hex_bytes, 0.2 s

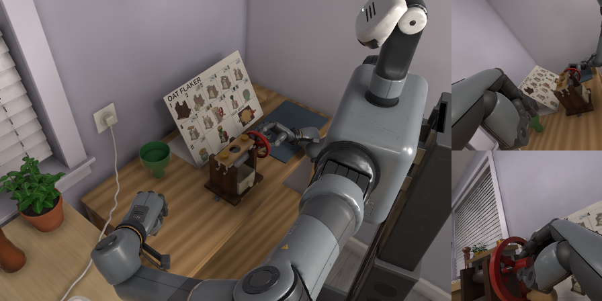R 128 966 1045, -76 15 -63, -53 -70 48, 14, tips 16 33 122, 25 63 124, 6 64 124, -14 43 56. L -154 768 579, 10 85 52, -16 53 -83, 0, tips 23 -44 80, 24 -48 124, 6 -44 75, -13 -40 67. Base. Camera 1090, 0 69 72, 100 0 0

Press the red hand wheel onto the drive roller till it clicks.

80E7FE837800800800FFF800800800800800800800800800800800800800800800800800800FFF800800800800800800800800800800800800800800800
